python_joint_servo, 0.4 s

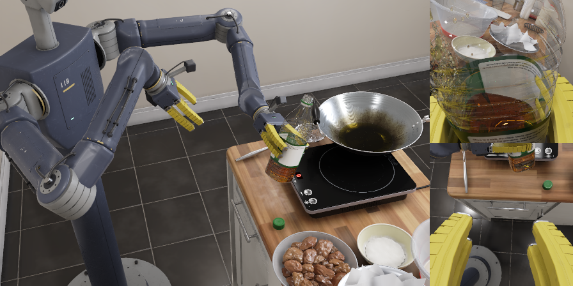R joints 93 34 -60 121 -126 106 19, 526 -52 1274, 36 44 -82, 60 -79 -16, 62. L joints 90 41 -110 100 -14 -27 -35, 771 104 1092, 78 -59 -20, -48 -78 40, 72. Camera 1098 -1087 2097, -35 71 -62, 91 41 -5
right.servo_j([1.627, 0.599, -1.048, 2.115, -2.199, 1.856, 0.339])
right.gripper.move(0.062)
left.servo_j([1.566, 0.715, -1.925, 1.745, -0.249, -0.475, -0.611])
left.gripper.move(0.072)

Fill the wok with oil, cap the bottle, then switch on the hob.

right.servo_j([1.607, 0.475, -1.248, 1.798, -2.250, 1.949, 0.359])
left.servo_j([1.533, 0.796, -1.935, 1.848, -0.538, -0.333, -0.713])
left.gripper.move(0.063)
